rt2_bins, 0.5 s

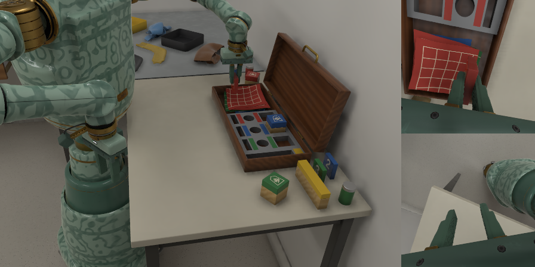R 290 -305 945, -1 0 -100, -94 34 1, 40. L 418 346 932, 0 0 -100, -87 -49 0, 13. Base. Camera 744 -876 1537, -29 77 -56, 93 36 1

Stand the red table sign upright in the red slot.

0 128 128 128 128 128 128 163 152 60 114 129 129 135 255 128 128 128
